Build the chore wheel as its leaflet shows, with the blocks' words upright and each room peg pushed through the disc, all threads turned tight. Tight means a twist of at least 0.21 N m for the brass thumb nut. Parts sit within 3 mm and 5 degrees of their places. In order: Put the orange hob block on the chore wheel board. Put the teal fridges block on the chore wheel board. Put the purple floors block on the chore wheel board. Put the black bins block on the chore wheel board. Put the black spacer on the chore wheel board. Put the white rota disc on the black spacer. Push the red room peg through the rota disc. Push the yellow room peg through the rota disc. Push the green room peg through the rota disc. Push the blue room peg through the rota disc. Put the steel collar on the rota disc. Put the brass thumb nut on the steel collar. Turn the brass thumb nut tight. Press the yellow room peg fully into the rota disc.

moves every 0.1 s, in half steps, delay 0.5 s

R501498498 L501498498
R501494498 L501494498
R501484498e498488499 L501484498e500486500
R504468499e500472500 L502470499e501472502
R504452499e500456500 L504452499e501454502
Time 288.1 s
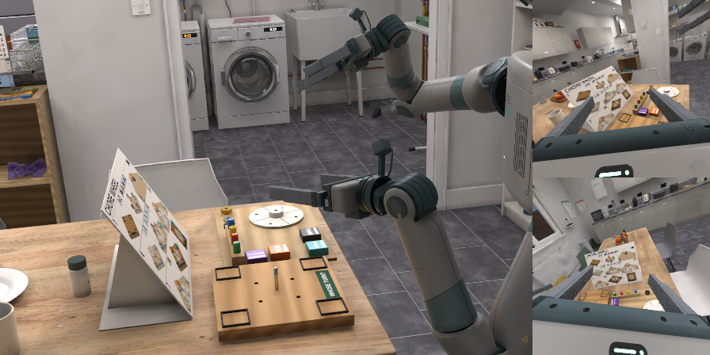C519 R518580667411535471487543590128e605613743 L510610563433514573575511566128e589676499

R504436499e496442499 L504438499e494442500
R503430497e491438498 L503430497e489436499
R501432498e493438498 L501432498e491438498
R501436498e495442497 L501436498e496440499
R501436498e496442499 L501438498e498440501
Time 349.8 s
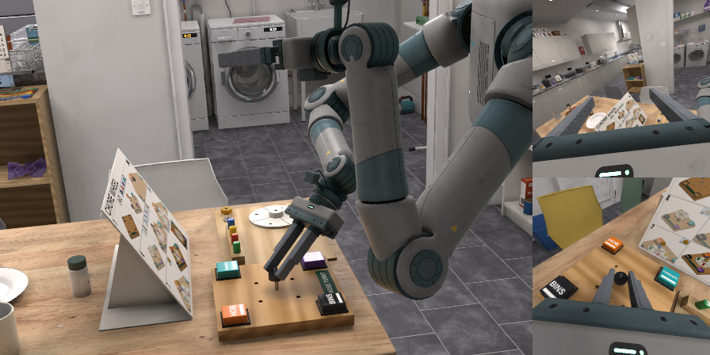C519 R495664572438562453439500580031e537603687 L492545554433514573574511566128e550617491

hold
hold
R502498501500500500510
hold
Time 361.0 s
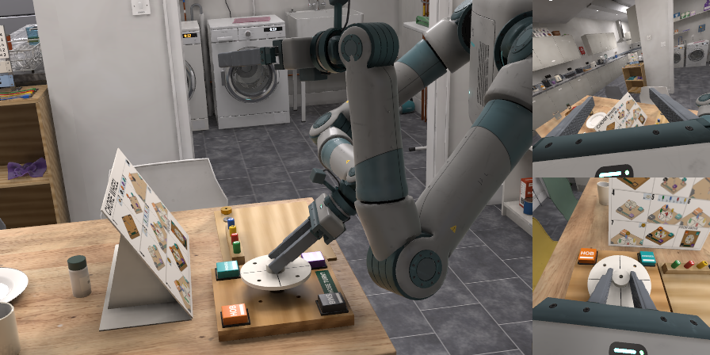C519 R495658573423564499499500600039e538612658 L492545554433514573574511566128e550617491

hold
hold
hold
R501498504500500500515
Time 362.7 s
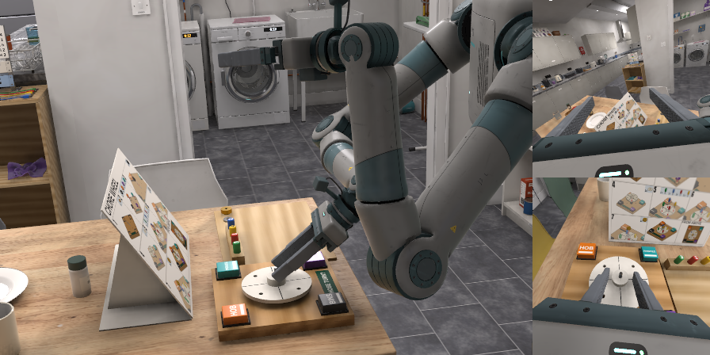C519 R496661574424565499499500600054e539614658 L492545554433514573575511566128e550617491

R446494638501470502494
R445500641500468500500
R444502639500466500500
R444504637500468500500
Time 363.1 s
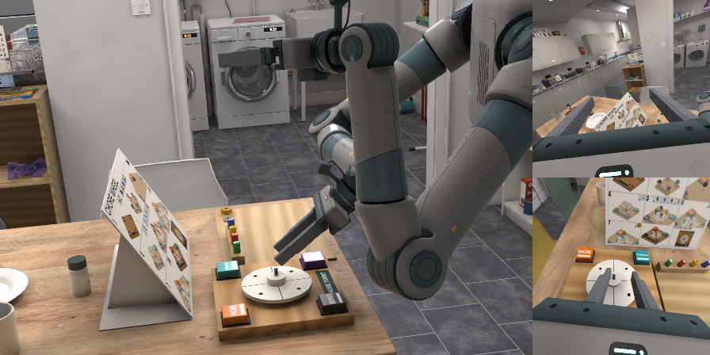C519 R497654579424565498498500600047e538612665 L492545554433514573575511566128e550617491

R444508632499470502500
R449512619499478502500
R454516601
R464518571500494500500
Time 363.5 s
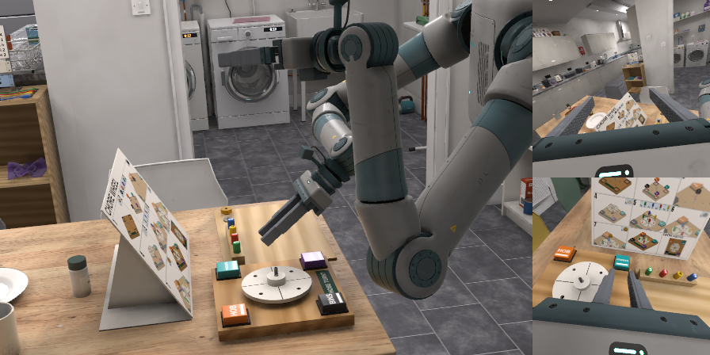C519 R489653600424564487483500599031e539603693 L492545554433514573575511566128e550617491

R474518547
R484514525
hold
hold
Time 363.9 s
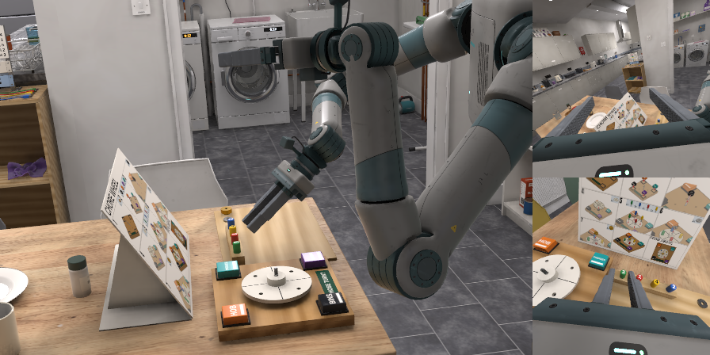C519 R480655620427564475468500595031e547592717 L492545554433514573575511566128e550617490

hold
hold
hold
hold
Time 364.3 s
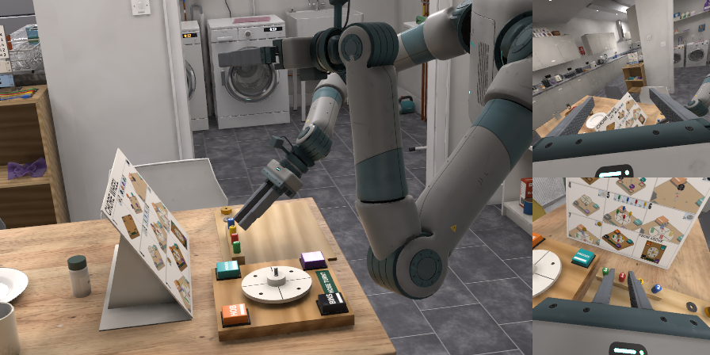C519 R475658629428564473465500594031e551589724 L492545554433514573575511566128e550617491

R501498498
hold
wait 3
R495508497
R487520498
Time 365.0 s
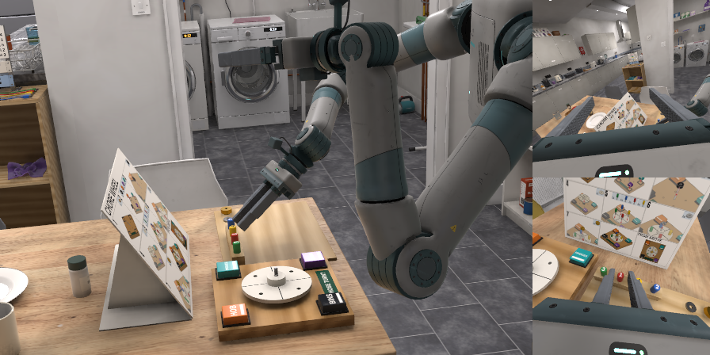C519 R475658630428564473465500594031e551589724 L492545554433514573575511566128e550617491

R482532495
R482538495
R484536494
R488528495
R493516498
hold
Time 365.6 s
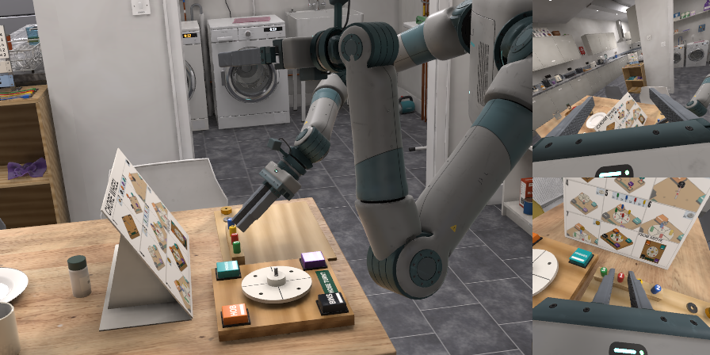C519 R474659629428564473465500594031e551590723 L492545554433514573574511566128e550617491

hold
R502500499
R502500499500500500470
hold
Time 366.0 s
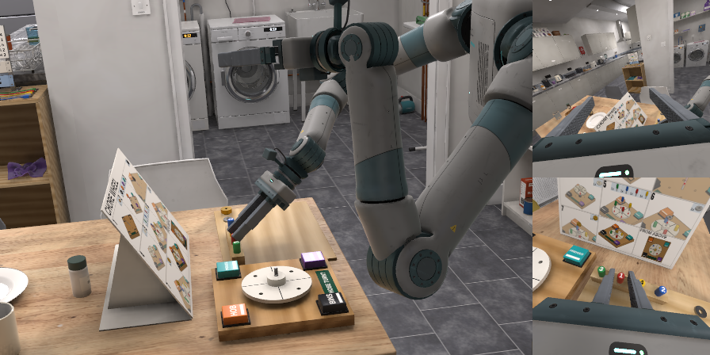C519 R471665629428564473465500594031e550593720 L492545554433514573574511566128e550617491

R502498499
hold
hold
hold
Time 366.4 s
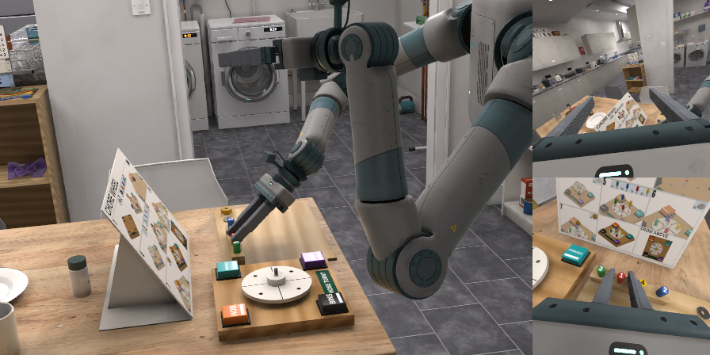C519 R470666628428564473465500594031e550594720 L492545554433514573574511566128e550617491

R502480499
R502460499e489470505
R502438501
R502426499
R505430496
R511438488
R531454462
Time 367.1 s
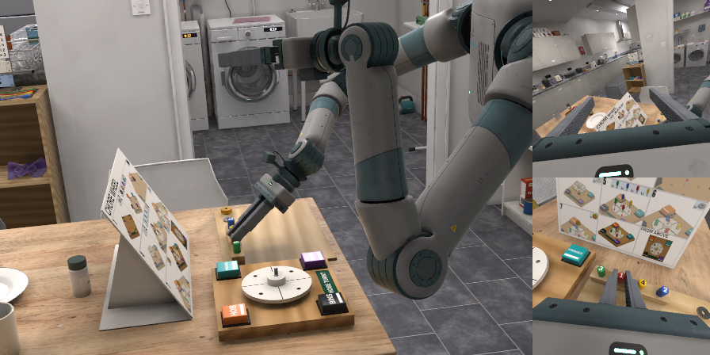C519 R470666628428564473465500594017e550593720 L492545554433514573574511566128e550617491

R550466434
R570480405
R584490388
R592496378
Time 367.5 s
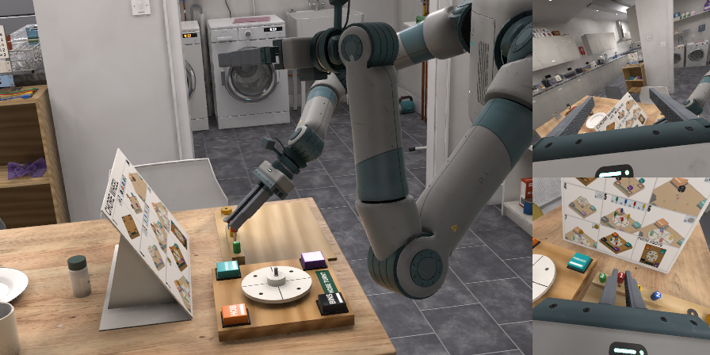C519 R470656628428564473465500594017e548587722 L492545554433514573575511566128e550617491

R593502375
R594508377
R589512383
R580516396
